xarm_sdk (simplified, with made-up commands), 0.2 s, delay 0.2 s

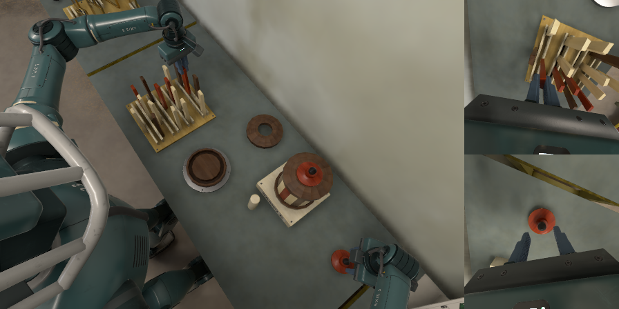R 548 -392 74, 0 0 -100, -84 -54 0, 47. L 480 405 178, 0 0 -100, -100 -10 0, 9. Base. Camera 256 -169 871, 24 30 -93, 81 -58 2
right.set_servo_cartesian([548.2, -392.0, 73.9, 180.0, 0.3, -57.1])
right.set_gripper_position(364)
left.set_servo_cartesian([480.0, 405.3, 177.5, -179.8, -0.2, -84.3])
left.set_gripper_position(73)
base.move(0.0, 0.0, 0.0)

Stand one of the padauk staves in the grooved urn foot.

right.set_servo_cartesian([548.3, -392.1, 73.7, 180.0, 0.3, -57.1])
left.set_servo_cartesian([453.5, 313.4, 177.8, -180.1, 0.4, -63.0])
left.set_gripper_position(3)
